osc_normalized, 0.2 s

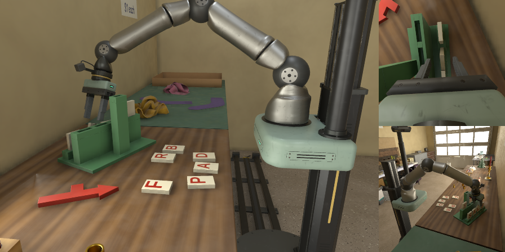R 696 95 124, 15 34 -93, 91 -42 -1, 55. Base. Camera 275 971 374, 10 -95 -30, -99 -11 0

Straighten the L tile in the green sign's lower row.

[0.000, -0.003, -0.088, 0.002, -0.014, -0.001, 0.55, 0.000, 0.000, 0.000]
